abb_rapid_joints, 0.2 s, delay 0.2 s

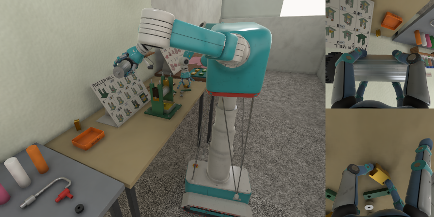R joints 63 80 -108 107 -100 46 80, 315 -449 22, -10 -2 -100, -79 61 6, 42, tips 0 -28 123, 95 0 110, 0 27 123, -95 0 110. L joints 99 68 -87 126 -127 79 -128, 521 240 380, 76 13 -64, -56 62 -55, 73, tips 0 44 123, 45 0 123, 0 -42 123, -43 0 123. Torso joints 491. Base. Camera 98 994 619, 26 -83 -49, -96 -26 -6
T_ROB_R: MoveAbsJ [62.6,80.3,-107.8,106.8,-100.1,45.9,80.1], vmax, fine, tool0;
T_ROB_R: g_MoveTo 41.9;
T_ROB_R: Set_thumb [0.0,-27.8,123.3];
T_ROB_R: Set_index [95.1,0.0,109.6];
T_ROB_R: Set_middle [0.0,27.5,122.9];
T_ROB_R: Set_ring [-95.2,0.0,109.6];
T_ROB_L: MoveAbsJ [99.2,68.2,-86.9,126.2,-127.4,79.0,-128.4], vmax, fine, tool0;
T_ROB_L: g_MoveTo 73.0;
T_ROB_L: Set_thumb [0.0,44.3,122.9];
T_ROB_L: Set_index [44.8,0.0,123.0];
T_ROB_L: Set_middle [0.0,-42.1,123.0];
T_ROB_L: Set_ring [-43.1,0.0,122.9];
Set_torso [490.8];
Set_base [0.0,0.0,0.0];

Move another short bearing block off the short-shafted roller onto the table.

T_ROB_R: MoveAbsJ [63.7,81.9,-107.4,108.7,-99.7,47.1,80.0], vmax, fine, tool0;
T_ROB_R: Set_thumb [0.0,-28.0,123.4];
T_ROB_R: Set_index [96.5,0.0,108.2];
T_ROB_R: Set_middle [0.0,27.6,123.0];
T_ROB_R: Set_ring [-96.6,0.0,108.1];
T_ROB_L: MoveAbsJ [99.3,68.4,-86.5,126.6,-127.1,79.0,-128.2], vmax, fine, tool0;
T_ROB_L: g_MoveTo 58.2;
T_ROB_L: Set_thumb [1.0,23.3,117.9];
T_ROB_L: Set_index [8.9,1.0,111.1];
T_ROB_L: Set_middle [10.0,-10.1,112.0];
T_ROB_L: Set_ring [-17.1,1.0,116.9];
